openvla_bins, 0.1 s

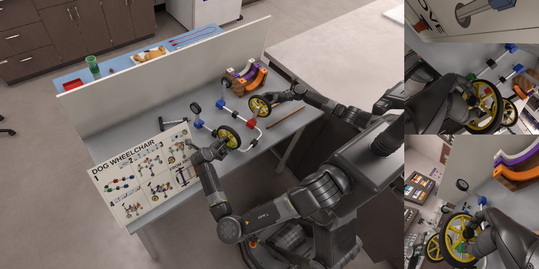R 332 -166 1400, -66 59 -46, -72 -35 60, 36, tips 15 21 124, 24 72 125, 7 73 125, -10 40 66, -21 39 59. L 108 31 1244, 66 -59 46, 8 -55 -83, 36, tips 14 -21 124, 24 -72 125, 7 -72 126, -10 -40 66, -21 -39 59. Base. Camera 1179, 3 -59 -81

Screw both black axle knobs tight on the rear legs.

128 128 128 155 105 145 97 128 128 128 128 128 128 128 128 128 128 128 128 128 128 128 128 128 128 128 128 128 96 128 128 128 128 128 128 128 128 128 128 128 128 128 128 128 128 128 128
